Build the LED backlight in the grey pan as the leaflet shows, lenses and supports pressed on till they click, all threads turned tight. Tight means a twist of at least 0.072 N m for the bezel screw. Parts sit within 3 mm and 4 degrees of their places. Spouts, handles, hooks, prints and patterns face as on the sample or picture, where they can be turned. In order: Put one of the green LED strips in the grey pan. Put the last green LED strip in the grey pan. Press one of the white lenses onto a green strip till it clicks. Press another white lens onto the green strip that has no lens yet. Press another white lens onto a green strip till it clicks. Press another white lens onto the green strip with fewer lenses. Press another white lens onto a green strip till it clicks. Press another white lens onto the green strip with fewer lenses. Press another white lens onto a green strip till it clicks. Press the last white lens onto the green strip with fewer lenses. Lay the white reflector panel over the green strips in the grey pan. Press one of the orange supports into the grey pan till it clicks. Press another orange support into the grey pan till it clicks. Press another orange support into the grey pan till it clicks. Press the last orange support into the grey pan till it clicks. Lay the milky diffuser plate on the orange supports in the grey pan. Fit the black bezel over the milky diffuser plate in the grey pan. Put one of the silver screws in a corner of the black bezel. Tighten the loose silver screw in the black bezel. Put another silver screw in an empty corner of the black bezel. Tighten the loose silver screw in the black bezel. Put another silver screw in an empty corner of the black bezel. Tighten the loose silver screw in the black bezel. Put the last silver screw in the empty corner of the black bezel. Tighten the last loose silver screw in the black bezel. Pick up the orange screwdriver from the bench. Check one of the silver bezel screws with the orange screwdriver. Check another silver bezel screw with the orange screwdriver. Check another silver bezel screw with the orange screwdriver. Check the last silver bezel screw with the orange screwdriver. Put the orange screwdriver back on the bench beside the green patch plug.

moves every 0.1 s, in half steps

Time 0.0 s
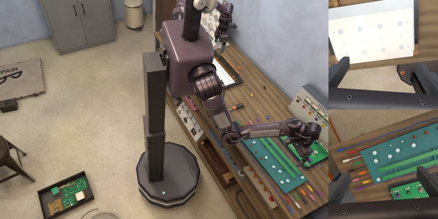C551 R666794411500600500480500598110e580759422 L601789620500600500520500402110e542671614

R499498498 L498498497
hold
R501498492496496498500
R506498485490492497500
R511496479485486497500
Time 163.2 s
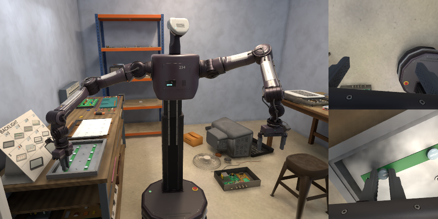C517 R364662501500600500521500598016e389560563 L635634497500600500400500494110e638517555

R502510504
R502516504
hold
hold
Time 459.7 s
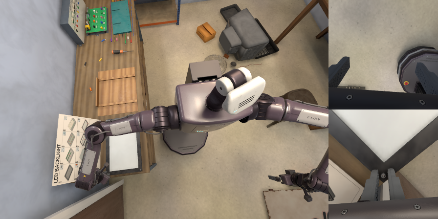C573 R390777218500600500591500458015e416670276 L670756219500600500401500488110e669639278

R502496501500392500500
R500498503500392500500
R500498503500392500500
R502498504500392500500
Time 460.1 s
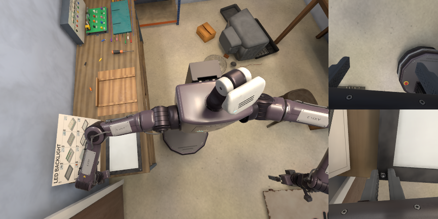C573 R390777217500600500593500537015e417670276 L670756219500600500401500488110e669639278

R502498504500392500500
R500496503497392500500
R500496503497392500500
R502498504500392500500
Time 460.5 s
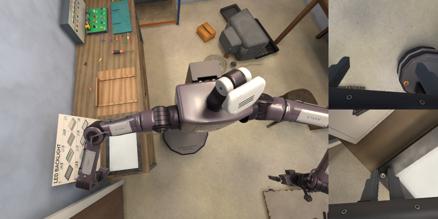C573 R390777218500600500535500594015e416668276 L670756219500600500401500488110e669639278

R502500501500392500500
R502498501500392500500
R502498504500392500500
R500498503499392502500
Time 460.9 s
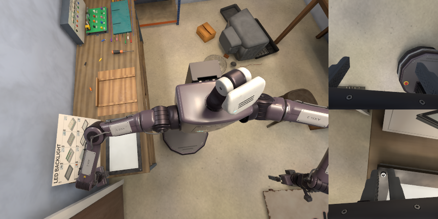C573 R390777217500600500456500590015e416669276 L670756219500600500401500488110e669639278

R500498503499392502500
R503498502500392500500
R503498502500392500500
R500498503500392500500
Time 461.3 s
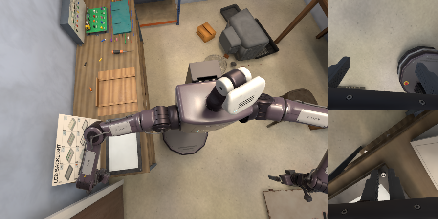C573 R390777218500600500404500528015e416668275 L670756219500600500401500488110e669639278

R500496503500392500500
R500498503500392500500
R502498501500392500500
R502498501500400500485
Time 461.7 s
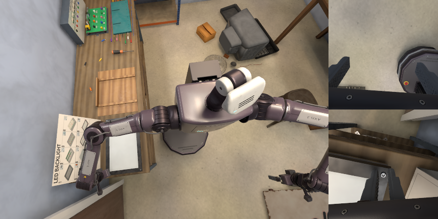C573 R390777217500600500413500450015e416668275 L670756219500600500401500488110e669639278

R502498504498438499500
R502498504498488499500
R500498503500544500500
R502498504500588500500
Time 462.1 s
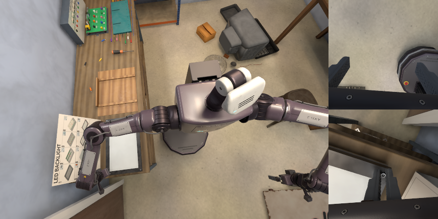C573 R390777217500600500410500455008e416668275 L670756219500600500401500488110e669639278

R502498504500606500500
R502498504500608500500
R502498504500608500500
R502498504500608500500
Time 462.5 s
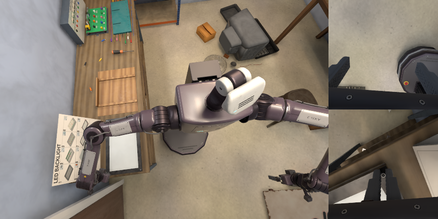C573 R390777217500600500406500535008e416668276 L670756219500600500401500488110e669639278

R502498504500608500500
R502498504500608500500
R502498504500608500500
R502496504501608498500
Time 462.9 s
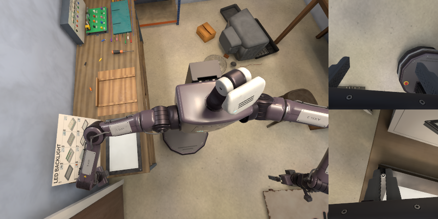C573 R390777217500600500462500592008e416668276 L670756219500600500401500488110e669639278

R502496504501608498500
R502496504500608500500
R502496504500608500500
R502496504500608500500
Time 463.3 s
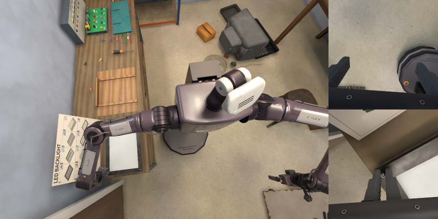C573 R390777217500600500542500591008e416669276 L670756219500600500401500488110e669639278

R502496504500608500500
R502496504500608500500
R502496504500608500500
R502496504500608500500
